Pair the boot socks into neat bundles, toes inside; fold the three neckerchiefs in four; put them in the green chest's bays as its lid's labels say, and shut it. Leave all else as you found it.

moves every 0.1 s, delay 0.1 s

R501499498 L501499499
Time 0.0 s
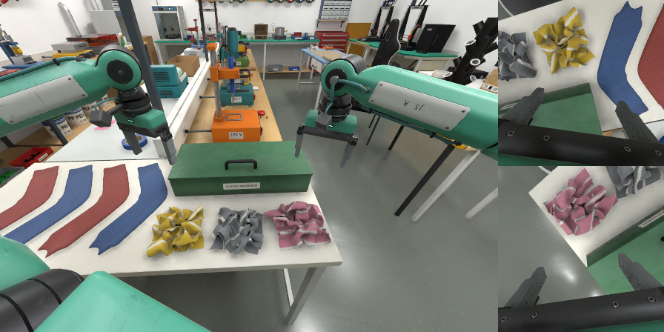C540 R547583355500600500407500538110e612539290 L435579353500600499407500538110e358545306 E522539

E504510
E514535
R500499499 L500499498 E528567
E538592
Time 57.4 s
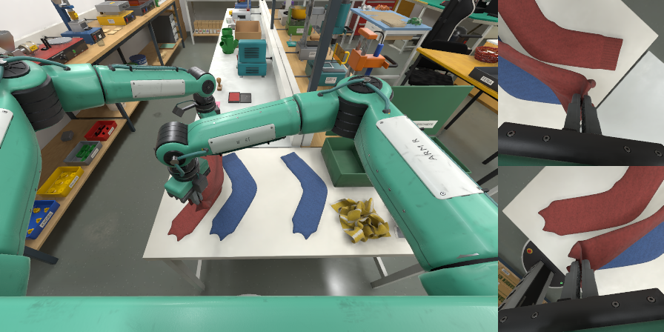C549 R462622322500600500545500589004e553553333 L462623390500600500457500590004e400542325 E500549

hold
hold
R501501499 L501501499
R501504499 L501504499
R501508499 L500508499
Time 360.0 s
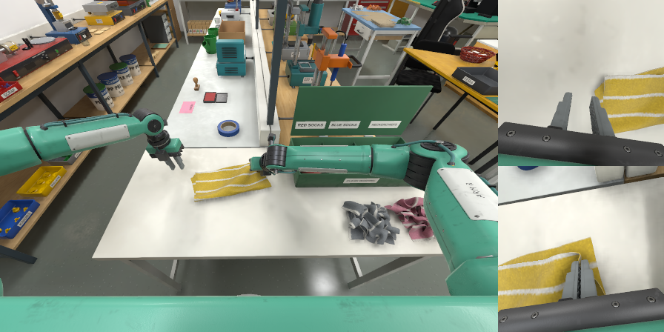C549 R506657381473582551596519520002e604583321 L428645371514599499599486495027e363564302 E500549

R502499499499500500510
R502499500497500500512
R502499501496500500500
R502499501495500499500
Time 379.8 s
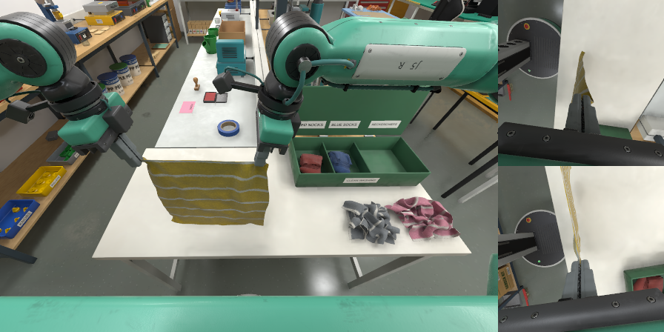C549 R504577319482598500500500600002e606529319 L439577318517599500499500600002e348540278 E500549

hold
hold
hold
hold
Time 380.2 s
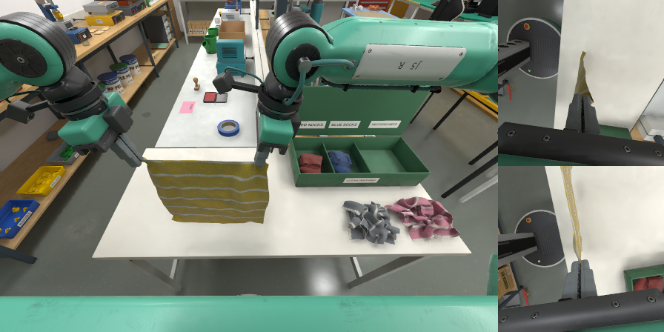C549 R504577319482598500500500600002e606529319 L439577318517599500499500600002e348540278 E500549

hold
hold
hold
hold
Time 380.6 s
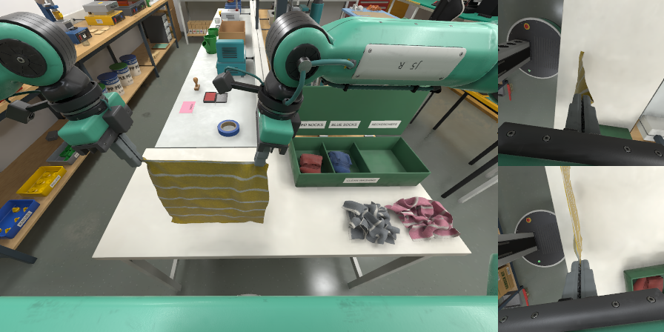C549 R504577319482598500500500600002e606529319 L439577318517599500499500600002e348540278 E500549

hold
hold
hold
hold
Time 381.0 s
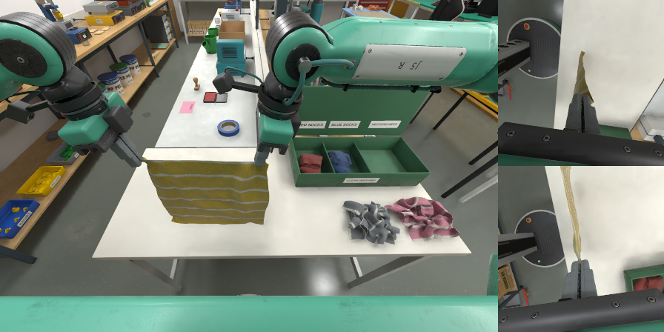C549 R504577319482598500500500600002e606529319 L439577318517599500499500600002e348540278 E500549

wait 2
R501502499499500499500 L501501499
R500504500498500499500 L502504500499501500500
R500508501498500500500 L502508502498501500500
R500511503498500500500 L502511503498500500500
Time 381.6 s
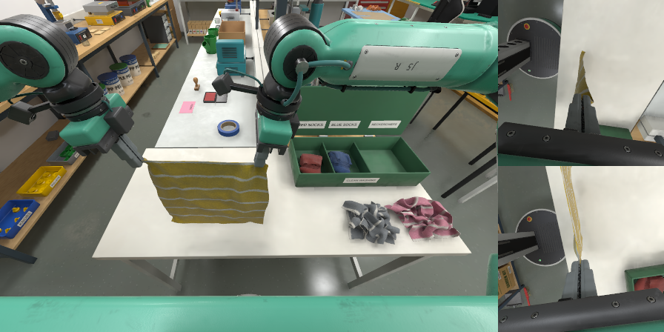C549 R503578319483599499500501600002e605530319 L439578319517599499500501600002e348540278 E500549

R500511504497499500500 L503511504498500500500
R500510504 L503511504498500500500
R501510506498500500500 L502509507498500500500
R501509509 L501508509
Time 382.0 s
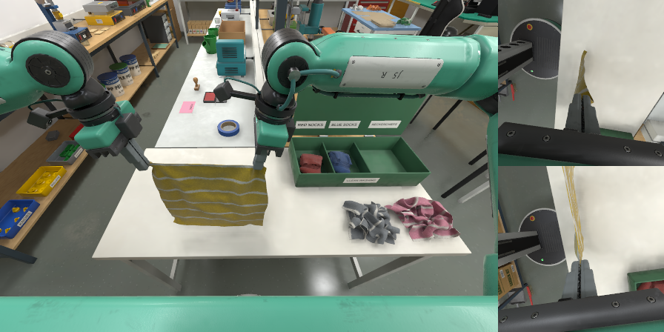C549 R503584321483598495499505600002e605534321 L440584321517598495500505600002e349543281 E500549

R501507512499500500500 L501507512499500500500e505499508
R501507515499500500500 L501506515499500500500
R501507518499500500500 L501506518499500500500
R501507519499500500500 L501507519499500500500
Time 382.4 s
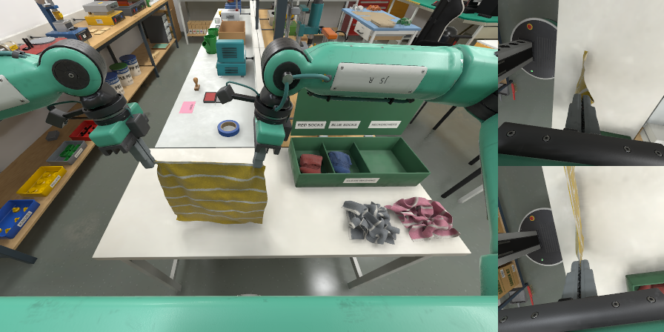C549 R503587326483598493499507600002e605537322 L440587326517598493500507600002e351543283 E500549

R501507520499500500500 L501507520499500500500
R501507520499500501500 L501506521499501500500
R500507520499500501500e496505503 L501507520
R501508520499500500500 L501507519499500500500
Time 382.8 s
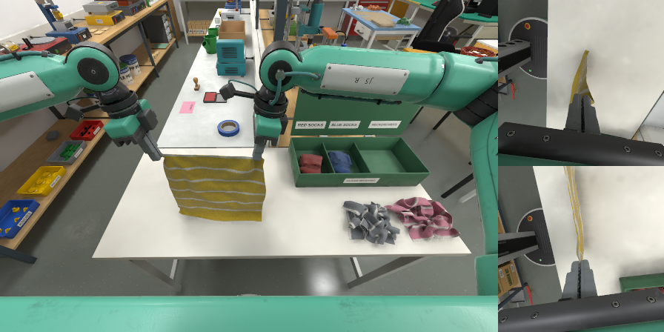C549 R503591335483598491499509600002e604540323 L440591335517598491500509600002e354544288 E500549

R501508519 L501508518
R501509518 L501509518
R500510518 L501509519
R500510518 L501509519e510500512
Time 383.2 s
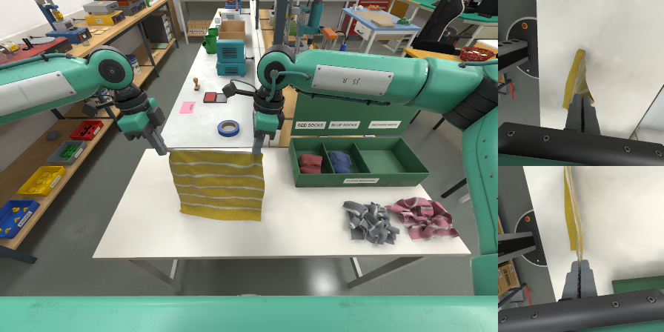C549 R503595344483598489499511599002e602543324 L440595344517598490500510599002e356546293 E500549

R501511519 L501510519
R501511519 L501510518
R501511518 L501511518
R500511518 L501512518
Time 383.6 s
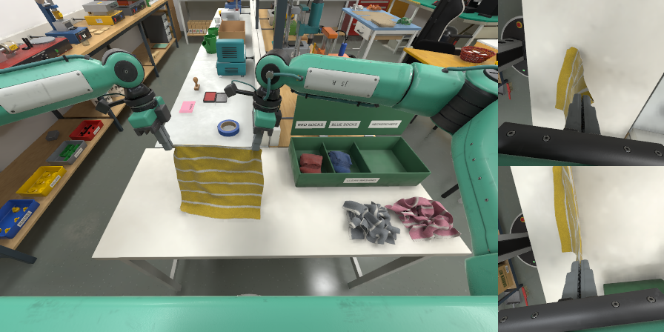C549 R503600354483598489499510599002e599547326 L440600354517598490500510599002e360547298 E500549

R500512518 L501512518
R501512518 L501512518
R501513518 L501512519501500500500
R501514519502501500500 L501513519502500500500
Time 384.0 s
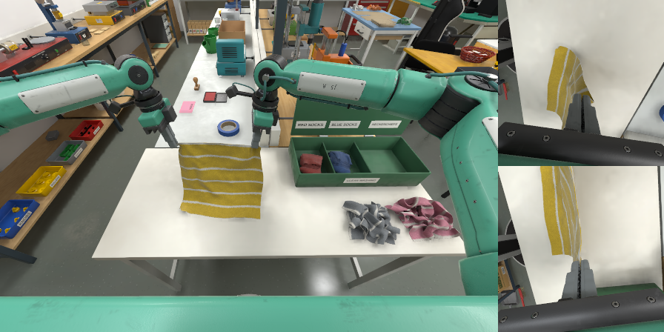C549 R503606362483598490499510599002e596550327 L440606362517598490500510599002e364550302 E500549

R501515520503500500500 L501515520503500500500
R501516521503500501500e491507504 L501516521503500500500e511505511
R500518521503500501500 L501518521503500500500e512505512
R501518521503500500500 L501517521503500500500
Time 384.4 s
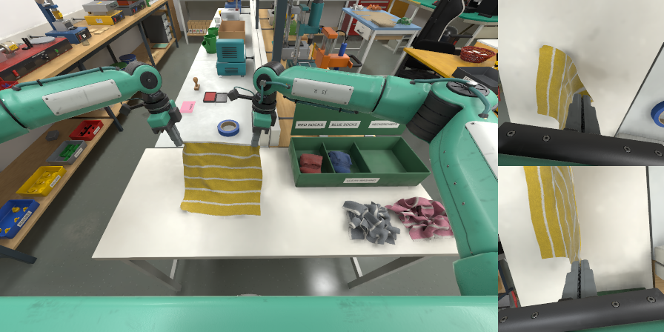C549 R503614372483598493499507600002e592554329 L440614371517598493500507600002e368552307 E500549

R501517519 L501516520503500500500
R501515518503500500500 L501515518503500500500
R500513515503500500500 L501513515503500500500
R500511512503500500500 L501511513
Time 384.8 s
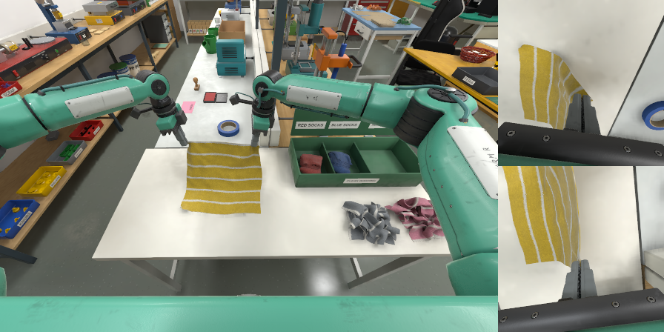C549 R503622380483598496499504600002e588558330 L440622380517598497500503600002e372556310 E500549

R501508509503500500500 L501508509503500500500
R501505506 L501504506503500500500
R501501502502501500500
hold
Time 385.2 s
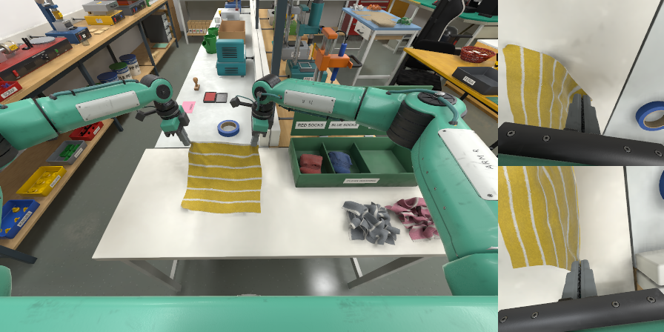C549 R503625384483599499499501600002e587559330 L440625384517598500500500600002e373558311 E500549

hold
hold
L500499499
hold
R500500496502500500500 L501499496502500501500
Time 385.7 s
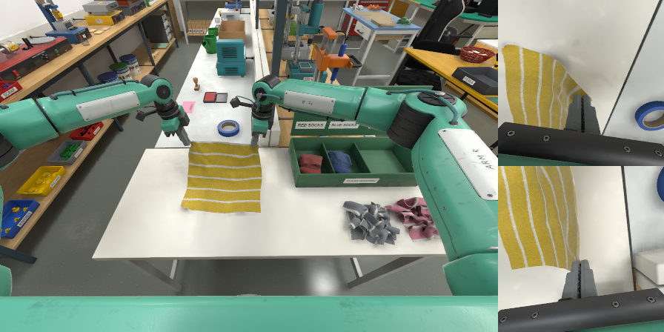C549 R503625384483599500500500600002e588559330 L440625384517598500500500600002e373558311 E500549

R500500493503500500500 L501500493504500501500
R501501488504500500500 L500501488505500501500
R501501484505500499500 L499501484505500501500
R500502480505500499500 L500502480505500501500e489498490
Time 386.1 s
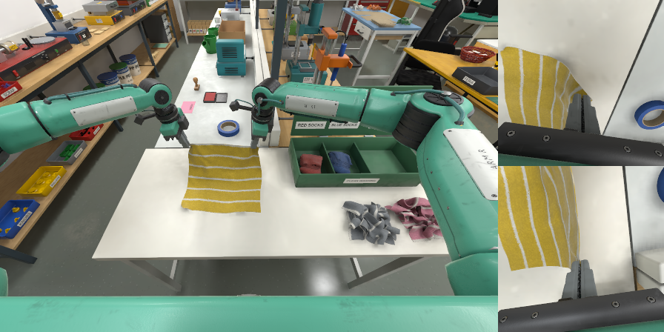C549 R503626381484599505500495600002e590558329 L439626381516599506500494600002e370557308 E500549

R500503479505500499500 L500502478504500501500e489498490
R500503479504500499500 L500502478504500501500e490500490
R500503479504500499500 L501503479505500501500e489500489
R500503480504500499500 L500503481505500501500
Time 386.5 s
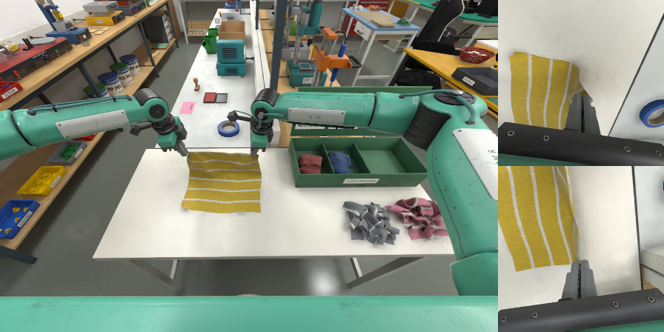C549 R502628371486598513499487599002e595557328 L439628371514598514500486599002e363557302 E500549

R500502481505500499500 L500502481504500501500
R500504480505500499500 L500504480504500501500
R500504480504500499500 L500504479505499502500
R501504480504500499500 L500504479505499502500
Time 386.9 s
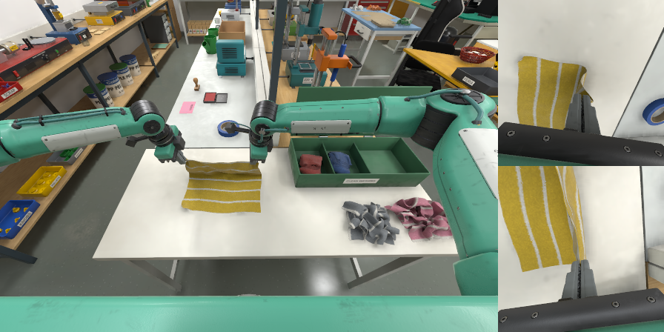C549 R502630363487597519499480598002e597556327 L439630363512597520499480598001e359558297 E500549

R501504480505500499500 L500504480505500501500
R500505480505500499500 L501504481504500501500
R500506481504501499500 L501505482504500501500
R501507482504501499500 L501507482505500501500
